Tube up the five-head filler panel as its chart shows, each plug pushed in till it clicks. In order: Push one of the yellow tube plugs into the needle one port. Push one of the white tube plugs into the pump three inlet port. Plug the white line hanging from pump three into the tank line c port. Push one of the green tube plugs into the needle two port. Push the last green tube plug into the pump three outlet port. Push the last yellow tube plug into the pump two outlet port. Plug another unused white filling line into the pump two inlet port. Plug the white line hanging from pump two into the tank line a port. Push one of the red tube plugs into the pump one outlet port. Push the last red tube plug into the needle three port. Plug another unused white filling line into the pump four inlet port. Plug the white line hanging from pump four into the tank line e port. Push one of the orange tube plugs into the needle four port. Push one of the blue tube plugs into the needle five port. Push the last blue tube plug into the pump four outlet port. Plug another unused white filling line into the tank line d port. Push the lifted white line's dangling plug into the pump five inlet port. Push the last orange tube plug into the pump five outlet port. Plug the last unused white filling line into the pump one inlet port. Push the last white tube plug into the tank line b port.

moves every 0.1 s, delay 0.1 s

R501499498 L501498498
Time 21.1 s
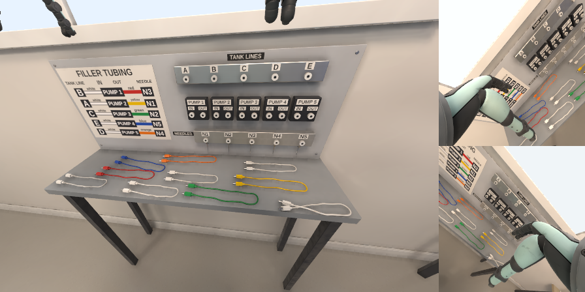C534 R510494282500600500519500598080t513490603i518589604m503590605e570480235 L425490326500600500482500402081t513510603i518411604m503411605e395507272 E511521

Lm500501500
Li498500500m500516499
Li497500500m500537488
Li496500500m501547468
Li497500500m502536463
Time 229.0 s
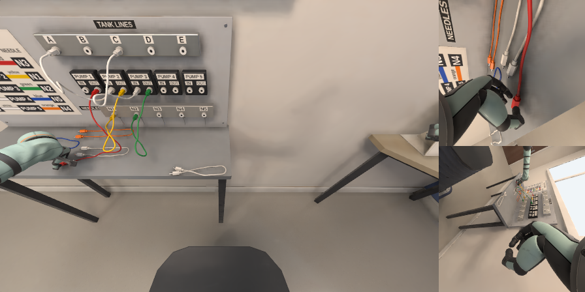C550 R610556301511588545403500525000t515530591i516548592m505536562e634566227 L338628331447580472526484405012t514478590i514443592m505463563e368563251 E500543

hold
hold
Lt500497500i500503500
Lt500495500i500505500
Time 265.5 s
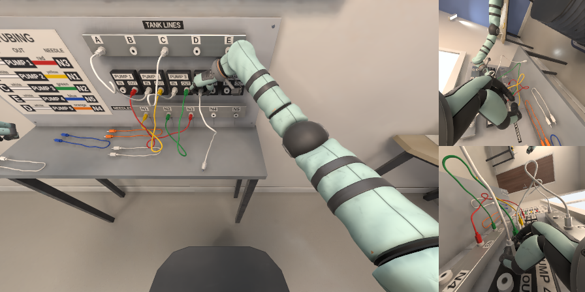C550 R480576378477586545403483483001t520530589i515549592m505538553e549563307 L389557301488588545403500474000t515470590i516452592m506463563e366569229 E500543

hold
hold
R503500501
hold
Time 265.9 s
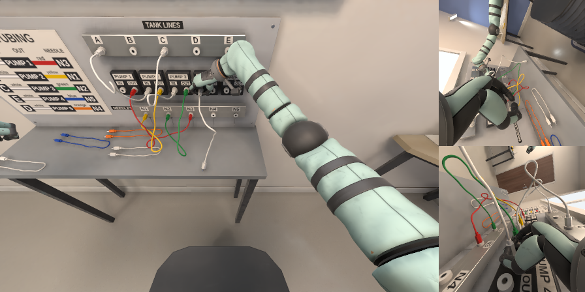C550 R480576379477586545403483483001t520530589i515549592m505538553e548563307 L389557301488588545403500474000t515470590i516452592m506463563e366569229 E500543

hold
hold
R503500499t497514492i504483489
R503500496t497511495i503486492
Rt497509496i503488493
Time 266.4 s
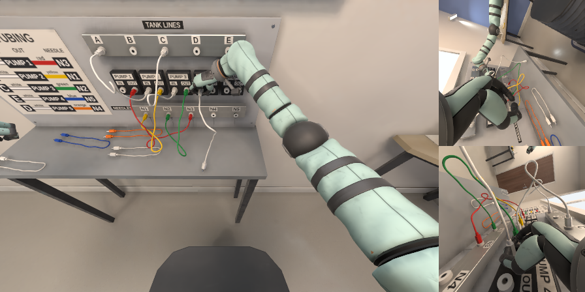C550 R480576378477586545403483483001t519530589i515550592m505538553e549564306 L389557301488588545403500474000t515470590i516452592m506463563e366569229 E500543

R502499498499500500500t499507497i502491495
R502499499t500502499i501496499
Rt501500500i500500499
R502499500t501499500i500501500
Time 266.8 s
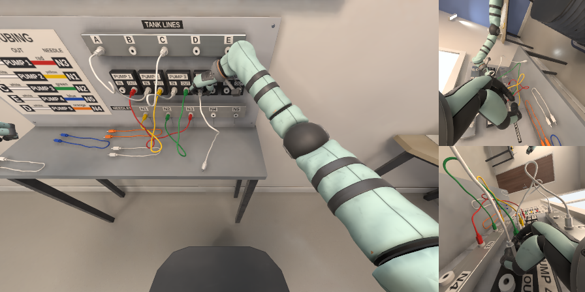C550 R480576377477586545403483483003t518529590i515550592m505538553e549564306 L389557301488588545403500474000t515470590i516452592m506463563e366569229 E500543

Rt501498499i500501499
Rt500498500i500501500
Rt499494500i499505499m500500501
Rt497495501i499506500m500499505
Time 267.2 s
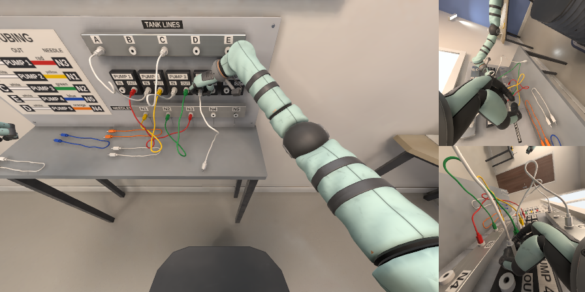C550 R480576378477587544403483483006t519527590i515553592m505538553e549564306 L389557301488588545403500474000t515470590i516452592m506463563e366569228 E500543

Rt497496501m500498506
R501497496t497499501i500501500m500499506
R503491489m500500505
R505485479500501500500t499503500i501497500
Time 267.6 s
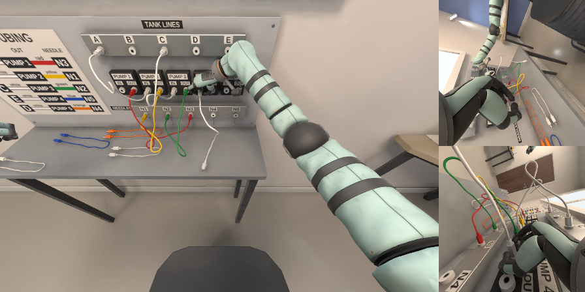C550 R480576376477587544403483484012t516522591i514558592m505536559e550565306 L389557301488588545403500474000t515470590i516452592m506463563e366569228 E500543

R506481466499504499500t499505500i500495500
R509480456498508498500i501495500m500500501
R523487456496514497500i501495500
R538495463494520495500i501495500
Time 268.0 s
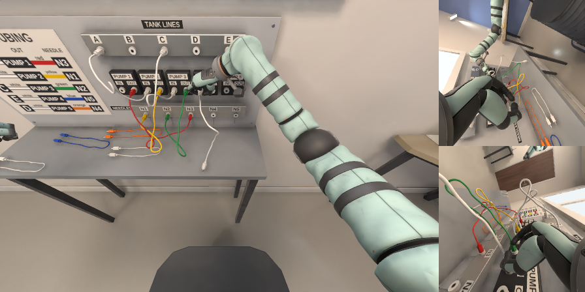C550 R484568362483588545401485493005t514527591i515553592m505536562e563571305 L389557301488588545403500474000t515470590i516452592m506463563e366569228 E500543

R548500474492524495500t500501500
R551502483490526496500t500501500
R549504485490527496500t500502500e534491494
R545505485490527496500t500500499i500498499e531490493
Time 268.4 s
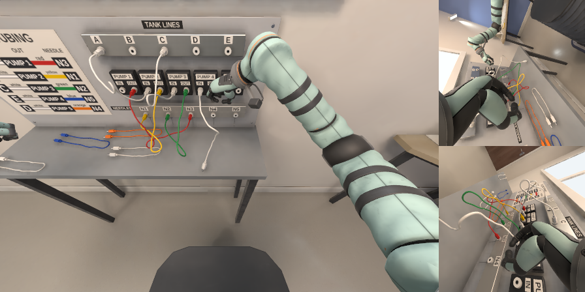C550 R505569351505593537405493531002t514528591i516549592m505536562e581569302 L389557301488588545403500474000t515470590i516452592m506463563e366569229 E500543

R542507485490527498500t501503498i501496498m500500498
R540507485490527499500t500500499i500499500m500501500
R539507485490527499500t500503499i500498499m500500499
R538507485490527500500t500501501i499502501m500500501
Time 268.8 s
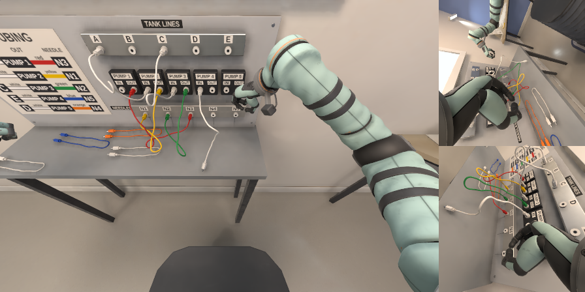C550 R523573345519596519425502566000t515530589i516546591m505537561e595563297 L389557301488588545403500474000t515470590i516452592m506463563e366569228 E500543

R536508485490527501500
R535508485491527502500
R535508485491527503500e523488484
R534509484491527504500
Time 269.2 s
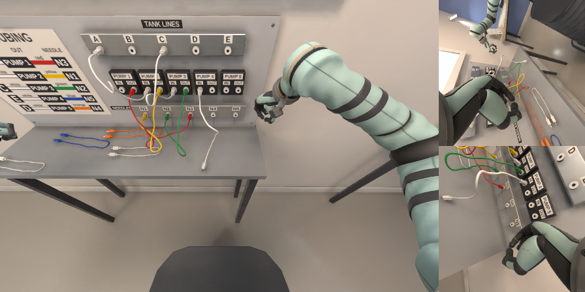C550 R538577338520598497457511590000t515531590i515548592m505537562e606556291 L388557301488588545403500474000t515470590i516452592m506463563e366569229 E500543

R533509484492526505500
R533508485493526505500
R534508485493527506500
R533508485494527506500
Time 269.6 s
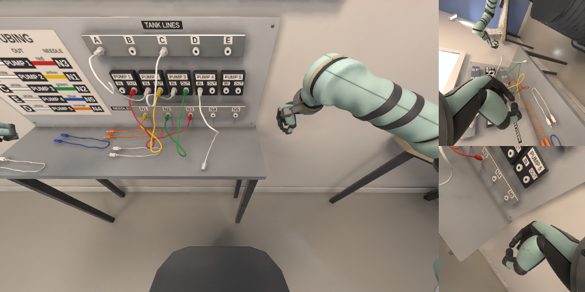C550 R552582331507598480495520598000t515531590i515548592m505537562e616551281 L388557301488588545403500474000t515470590i516452592m506463563e366569229 E500543

R533508485495526506500
R534509485495526507500e520495471
R534509484496526508500
R534509484497527508500
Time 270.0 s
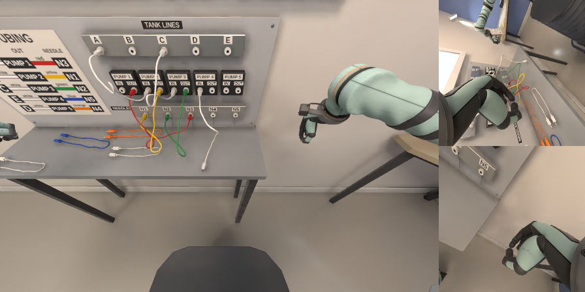C550 R566586324487596474531529591000t515531590i515548592m505537562e625547268 L388557301488588545403500474000t515470590i516452592m506463563e366569229 E500543

R535508484498527507500
R536509483498526507500
R537510482499526508500
R538510481500527508500
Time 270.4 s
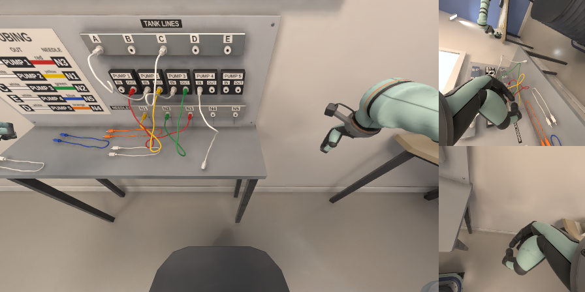C550 R581590318466592481561537570000t515531590i515548592m505537562e631538250 L388556301488588545403500474000t515470590i516452592m506463563e365569229 E500543

R541511480501527507500
R543512480501526507500
R544512479502525507500
R544512478503524506500
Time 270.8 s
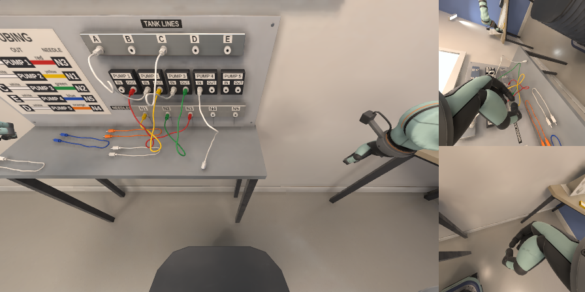C550 R598596310451587499579545542000t515531590i515548592m505537562e628520233 L388556301488588545403500474000t515470590i516452592m506463563e365569229 E500543

R539510481502519505500
R531507485502513503500
R518504491501507501500
hold
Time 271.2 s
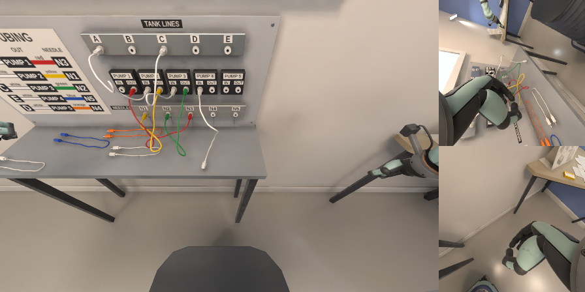C550 R614600304447583515584549523000t515531590i515548592m505537562e624513228 L388556301488588545403500474000t515470590i516452592m506463563e365569229 E500543

hold
hold
hold
hold
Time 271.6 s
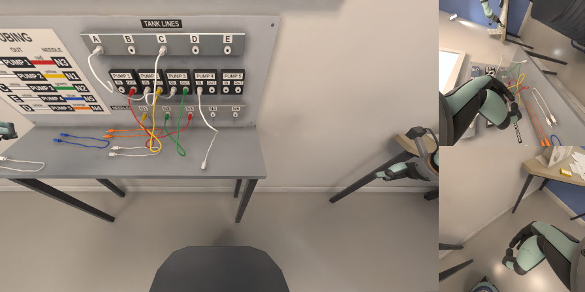C550 R614600303447584515584549522000t515531590i515548592m505537562e624513228 L388556301488588545403500474000t515470590i516452592m506463563e365569229 E500543

R499499499
hold
hold
hold
B500502500
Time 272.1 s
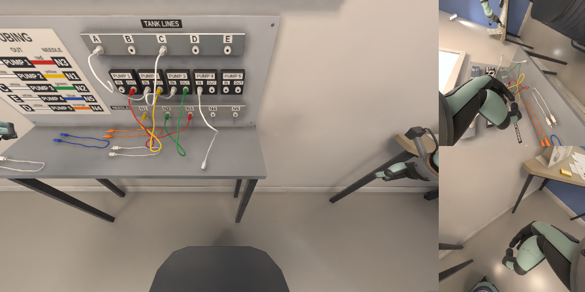C550 R614600303447584515584549522000t515531590i515548592m505537562e624513228 L388556301488588545403500474000t515470590i516452592m506463563e365569229 E500543

B501509500
B502518500
B503527500
B504536500
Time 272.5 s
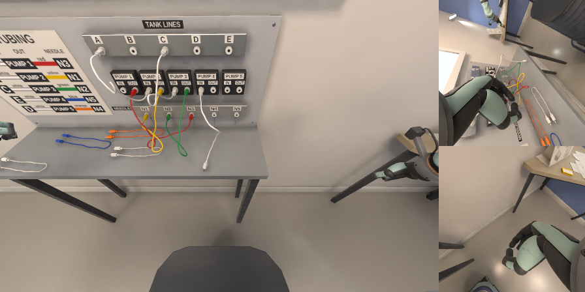C550 R613601304447583515584550522000t515531590i515548592m505537562e620513229 L388556301487588545403499474000t515470590i516452592m506463563e362569229 E500543

B504544500
B505551501
B506556501
B506561500
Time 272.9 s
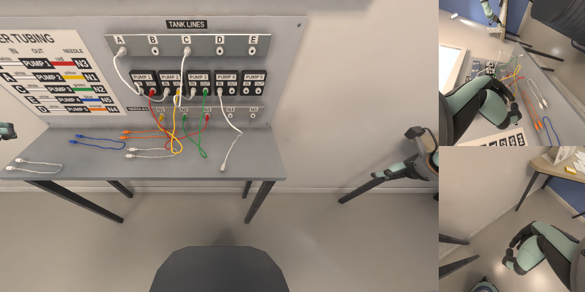C550 R613601303447583515584549522000t515531590i515548592m505537562e620513229 L388556301488588545403500474000t515470590i516452592m506463563e362569229 E500543

B506565500
B507567501
B507568501
B507568500
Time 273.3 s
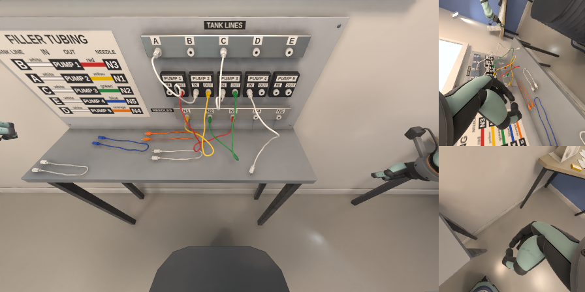C550 R614600303447583515584549522000t515531590i515548592m505537562e620513229 L388556301488588545403500474000t515470590i516452592m506463563e362569229 E500543

B507566500
B506562500
B505558500
B505552501
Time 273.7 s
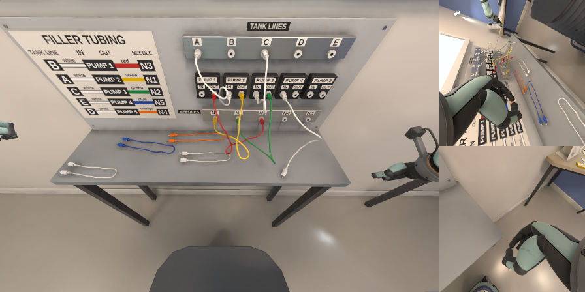C550 R614600303448584515584549522000t515531590i515548592m505537562e622513228 L389557301488589545403500474000t515470590i516452592m506463563e363569229 E500543

B505546501
B504538500
B503530500
B502521500
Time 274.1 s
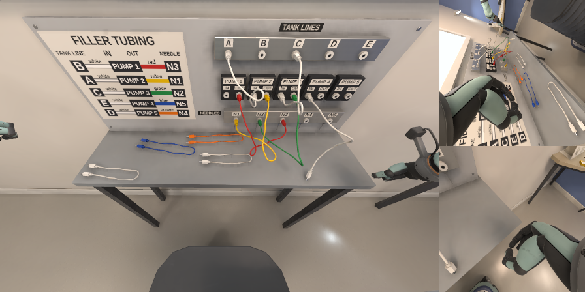C550 R614600303448584515584549522000t515531590i515548592m505537562e624513228 L389557301488589545403500474000t515470590i516452592m506463563e365569229 E500543

B501512500
hold
hold
hold
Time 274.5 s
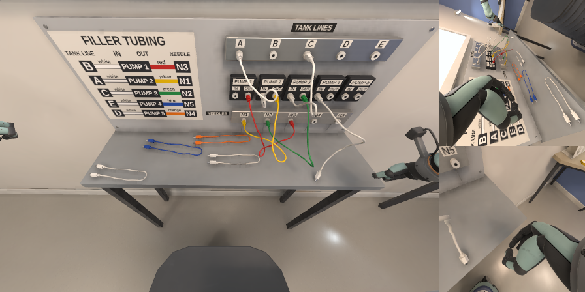C550 R614600303447584516584549522000t515531590i515548592m505537562e625513228 L389556301488588545403500474000t515470590i516452592m506463563e366569229 E500543

hold
hold
hold
hold
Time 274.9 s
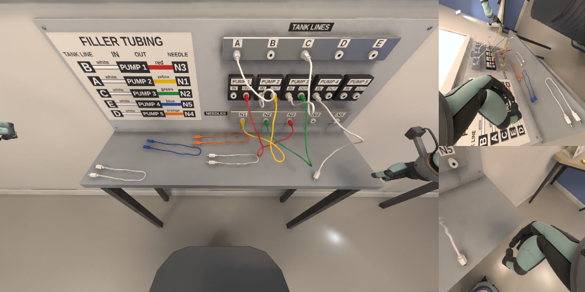C550 R614600303447584515584549522000t515531590i515548592m505537562e624513228 L388556301488588545403500474000t515470590i516452592m506463563e365569229 E500543

hold
hold
R491509498
R479521497
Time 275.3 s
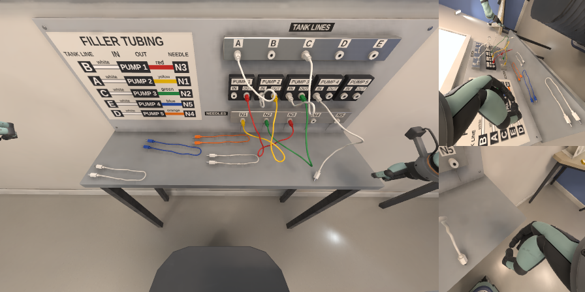C550 R613601303447584516584549522000t515531590i515548592m505537562e624514229 L388556301488588545403500474000t515470590i516452592m506463563e365569229 E500543

R471528500501501500500
R469531504
R472527511
R477522515t500497500i500503500
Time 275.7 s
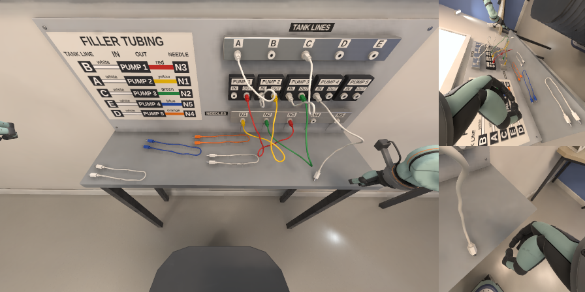C550 R601614305447583516584549522000t515531590i515548592m505537562e631528237 L388556301488588545403500474000t515470590i516452592m506463563e366569229 E500543

R484515515t500491501i499509500
R490509513t500492500
R494504509
R497501504
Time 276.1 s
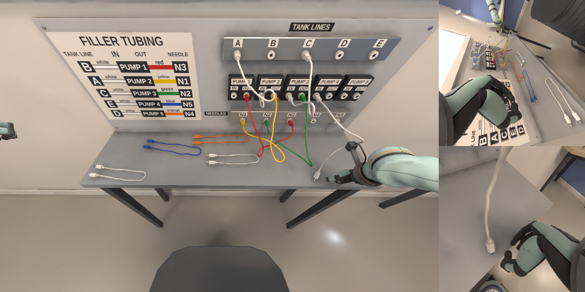C550 R594620311447583516584549522010t515524591i515556592m505537562e633540242 L388556301488588545403500474000t515470590i516452592m506463563e365569229 E500543

hold
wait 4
R501499499
hold
hold
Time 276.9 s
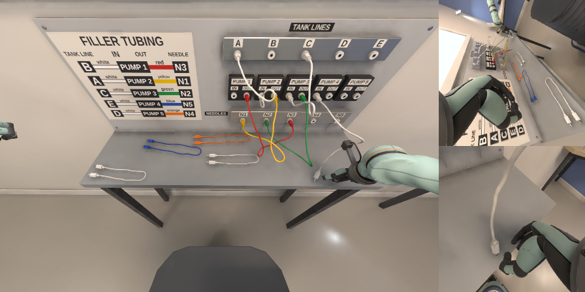C550 R594621312447583517584549522011t515523590i514557592m505537562e633540243 L388556301488588545403500474000t515470590i516452592m506463563e365569229 E500543

hold
R496501505501500500500
R491504511502500499500
R491505512
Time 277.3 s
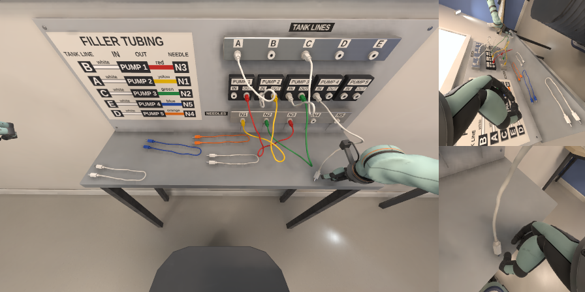C550 R592622315448584518585548522011t515523590i514557592m505537562e633544245 L388556301488588545403500474000t515470590i516452592m506463563e365569229 E500543

R494504510
R496503507
R497501504
hold
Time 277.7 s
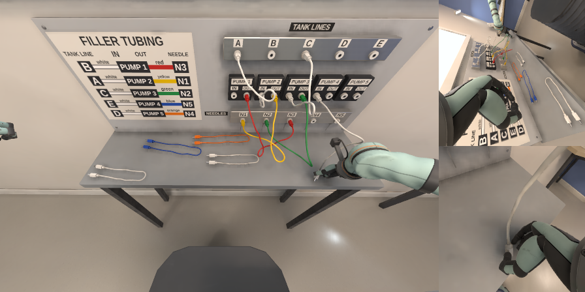C550 R590624318448584518585548522011t515523590i514557592m505537562e633549248 L388556301488588545403500474000t515470590i516452592m506463563e365569229 E500543

R500499500
Rt500503500i500497500
Rt500505500i501495500
hold
Ri501495500
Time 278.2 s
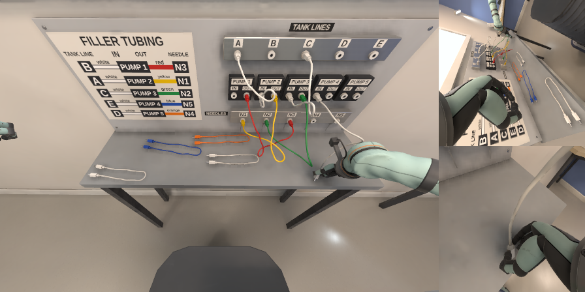C550 R590624318448584518585548522007t515526590i515554592m505537562e633549248 L388556301488588545403500474000t515470590i516452592m506463563e365569229 E500543

Ri500495500
Rt500496500i500499500
Rt500502498i500496497m500500499
Rt501508496i502492495m500500497
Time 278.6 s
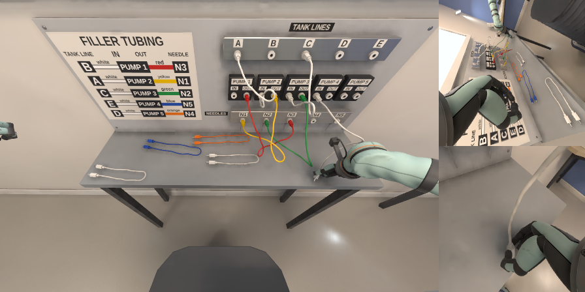C550 R590624318448584518585548522006t515525591i515551592m505537562e633549248 L388556301488588545403500474000t515470590i516452592m506463563e365569229 E500543

Rt501512494i502489493
Ri502490494m500500497
Rt501512495i502488494m500500497
hold
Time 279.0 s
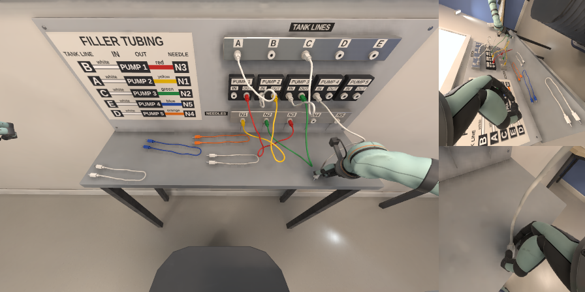C550 R590624318448584518585548522003t515527590i515550591m505537559e633549248 L388556301488588545403500474000t515470590i516452592m506463563e365569229 E500543

Rm500500497
hold
hold
Rt503512494m500500498
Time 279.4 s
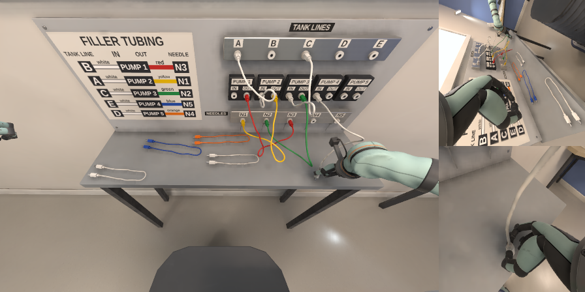C550 R590624318448584518585548522002t514527590i522547591m505537556e633549248 L388556301488588545403500474000t515470590i516452592m506463563e366569229 E500543

hold
hold
Rt504512494m500501499
R501497498
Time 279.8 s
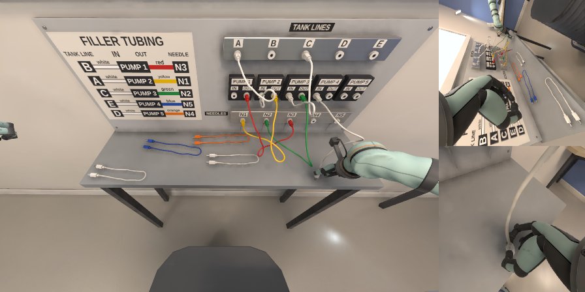C550 R590624318448584518585548522002t514527590i522547591m505537554e633549248 L388556301488588545403500474000t515470590i516452592m506463563e366569229 E500543

R504488496
R507477495500497500500t504512494i496489493m500500499
R512467495498489499500
R515462495496482498500
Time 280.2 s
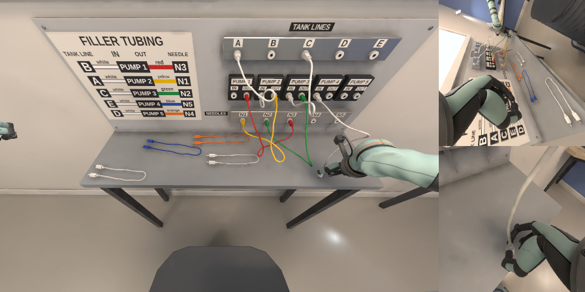C550 R592617317448584515584548526003t515527590i518548592m505538553e632540244 L388556301488588545403500474000t515470590i516452592m506463563e365569229 E500543

R516463497495476497500t503513493i501489493
R516468499495473496500
R515472501495473496500
R515474501496473496500
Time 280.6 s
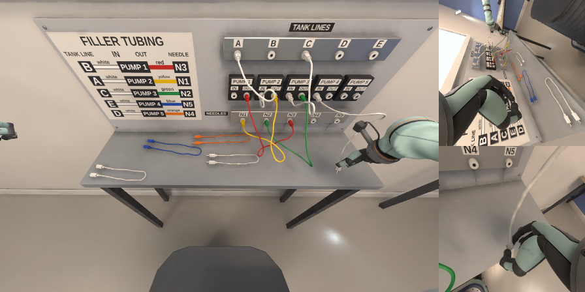C550 R599603316451587491573546551003t517527590i519548592m505537552e631532241 L388556301488588545403500474000t515470590i516452592m506463563e366569229 E500543

R515476501496472495500
R514477501497472494500
R512478502497473494500
R512479502498473494500
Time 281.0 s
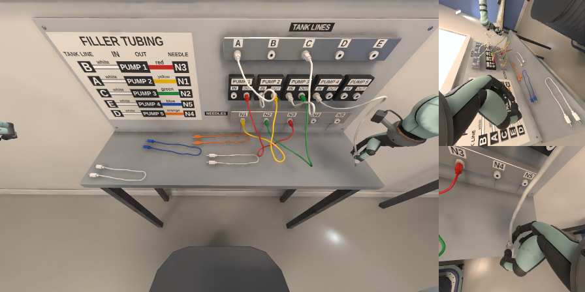C550 R606593316467589469550544575003t517527590i519548592m505537552e631531242 L388556301488588545403500474000t515470590i516452592m506463563e365569229 E500543

R511479503498473494500t502512494i498488492
R509479504499473493500
R508479504500473493500
R507479504500473493500
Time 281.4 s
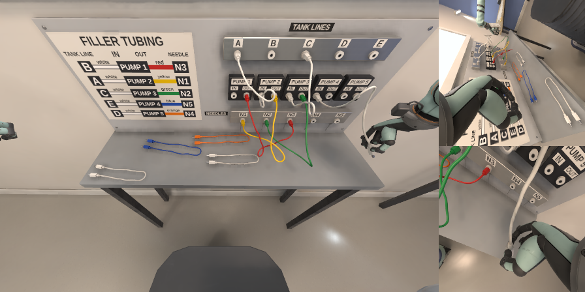C550 R611584317491590458520543588003t517527590i519548592m505537552e631533244 L388556301488588545403500474000t515470590i516452592m506463563e365569229 E500543

R507479505501473493500
R506479506501473493500
R505479507502473494500
R504479507502473494500
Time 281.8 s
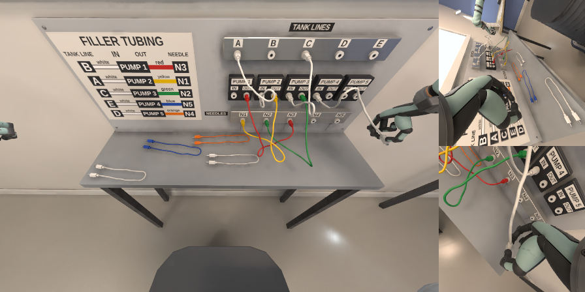C550 R615575321518590461486541590003t517527590i519548592m505537552e631534247 L388556301488588545403500474000t515470590i516452592m506463563e365569229 E500543

R503479507503473494500
R502479508504474494500
R502479509505473494500
R501479509505473495500
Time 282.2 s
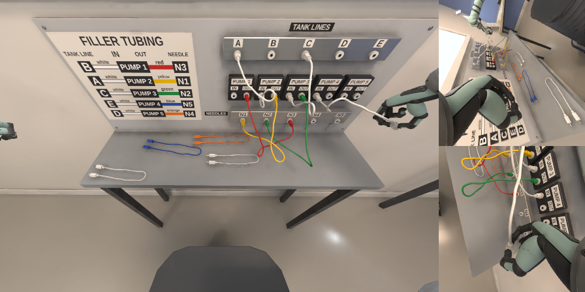C550 R617566325539590478454539580003t517527590i519548592m505537552e630536250 L388556301488588545403500474000t515470590i516452592m506463563e365569229 E500543

R501479509505473496500
R500478510505473496500
R499477511506473496500t503512494i499488492
R498477512506473497500
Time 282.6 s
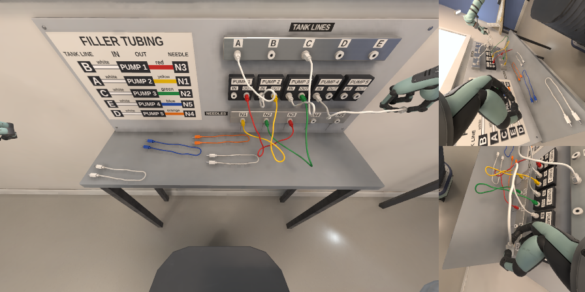C550 R617557331548588504428538558003t517527590i519548592m505537552e630537254 L388556301488588545403500474000t515470590i516452592m506463563e365569229 E500543

R497477513507473497500
R495477515507474498500i501490494
R494479520507474499500
R494483526507474499500
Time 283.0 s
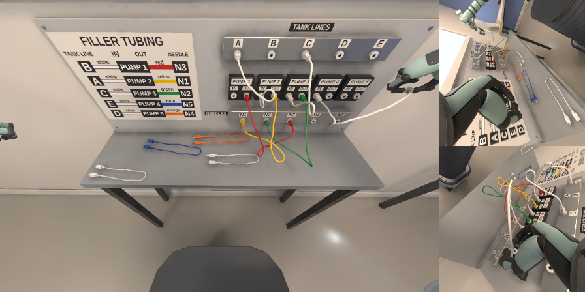C550 R615547339544584532411536528004t519526590i515548591m505537552e627540263 L388556301488588545403500474000t515470590i516452592m506463563e365569229 E500543

R496487533507476500500
R497491537506480500500
R498496533503489500500
R499498525501497499500
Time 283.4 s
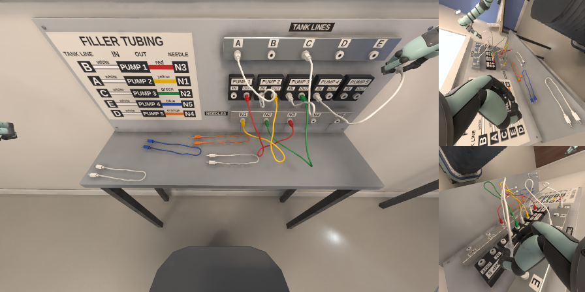C550 R613543354529581551406534499004t520527590i515548591m505537552e617540279 L388556301488588545403500474000t515470590i516452592m506463563e365569229 E500543

R500498515
R500498506
Rt498512494
R501499499
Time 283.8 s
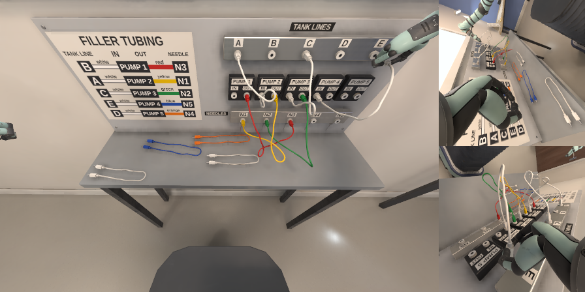C550 R612542360529581552406534499003t520527590i515548591m505537552e614539283 L388556300488588545403500474000t515470590i516452592m506463563e366569228 E500543

hold
hold
hold
hold
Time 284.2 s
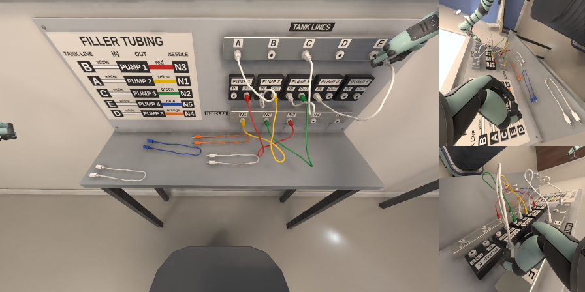C550 R613543361529581552406534499003t518527590i515549592m505537552e614539283 L388556301488588545403500474000t515470590i516452592m506463563e365569228 E500543

hold
R497494502
R494491505
R495493505
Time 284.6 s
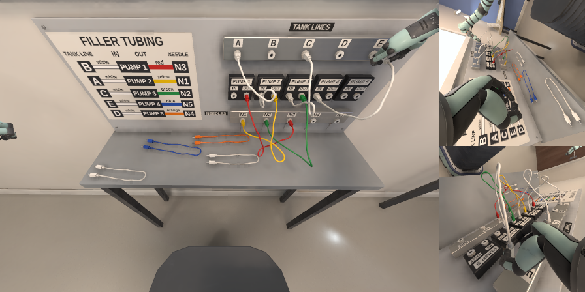C550 R611541362529581552406534499003t518527590i515549592m505537552e612538284 L388556301488588545403500474000t515470590i516452592m506463563e365569229 E500543

R498497504
R500499503
R501499502
R502500501500499500500
